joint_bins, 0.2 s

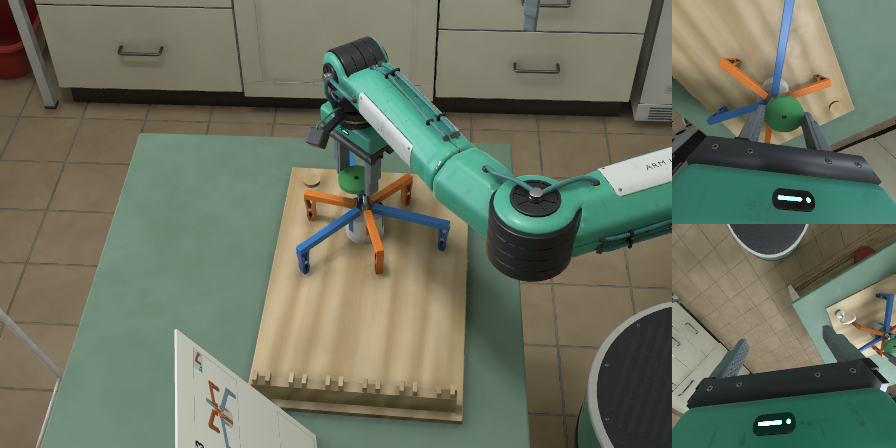R joints 106 17 -85 101 -73 96 -95, 497 20 1118, 0 0 -100, 0 100 0, 110. L joints 89 48 -89 84 89 -89 -77, 671 339 957, 1 0 -100, 92 -39 1, 54. Torso joints 616. Camera 193 1358 2032, 31 -62 -72, -90 -42 -3

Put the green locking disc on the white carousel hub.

128 128 128 128 128 128 128 255 126 135 128 137 127 129 130 102 128
